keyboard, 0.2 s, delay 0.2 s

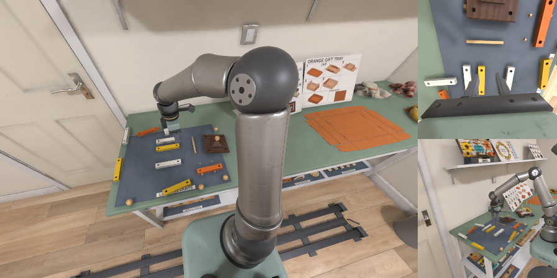R -151 484 435, 0 100 -1, 34 -1 -94, 37. Base. Camera 588, 0 75 66, 100 0 0

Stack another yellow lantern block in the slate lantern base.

> a17 f17 w1 e1
